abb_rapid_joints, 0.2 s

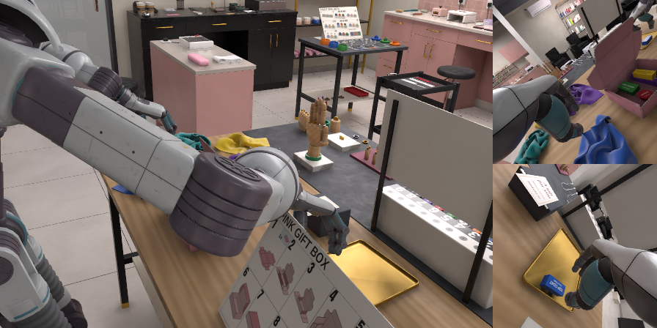R joints 70 58 -92 108 21 -73 59, 642 -360 104, 0 -46 -89, 100 2 -1, 51, tips 21 22 153, 29 94 155, 6 93 154. L joints -9 77 -17 141 16 -45 56, 428 279 182, 19 -6 -98, -93 30 -20, 31, tips 21 -32 153, 30 -83 154, 6 -83 154. Torso joints 565. Base. Camera 36 -1096 794, 42 80 -44, 89 -45 3
T_ROB_R: MoveAbsJ [70.4,57.8,-92.1,108.4,20.9,-73.3,58.9], vmax, fine, tool0;
T_ROB_R: g_MoveTo 51.0;
T_ROB_R: Set_thumb [20.8,22.1,153.4];
T_ROB_R: Set_index [29.4,93.8,154.8];
T_ROB_R: Set_middle [5.7,93.3,154.2];
T_ROB_L: MoveAbsJ [-9.0,77.2,-16.8,140.6,16.2,-44.6,56.2], vmax, fine, tool0;
T_ROB_L: g_MoveTo 30.5;
T_ROB_L: Set_thumb [21.0,-32.2,153.5];
T_ROB_L: Set_index [30.2,-83.1,154.2];
T_ROB_L: Set_middle [5.8,-83.1,154.5];
Set_torso [565.4];
Set_base [0.0,0.0,0.0];

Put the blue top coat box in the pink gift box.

T_ROB_R: MoveAbsJ [68.7,56.8,-92.3,106.9,19.3,-72.5,60.0], vmax, fine, tool0;
T_ROB_R: g_MoveTo 51.6;
T_ROB_R: Set_thumb [20.9,21.9,153.4];
T_ROB_R: Set_index [29.3,94.0,154.8];
T_ROB_L: MoveAbsJ [-8.9,77.2,-16.9,140.6,16.4,-44.6,56.1], vmax, fine, tool0;
T_ROB_L: g_MoveTo 30.6;
T_ROB_L: Set_thumb [21.0,-32.0,152.8];
T_ROB_L: Set_index [30.2,-83.3,154.3];
T_ROB_L: Set_middle [5.8,-82.5,154.2];
Set_base [0.1,0.0,0.0];
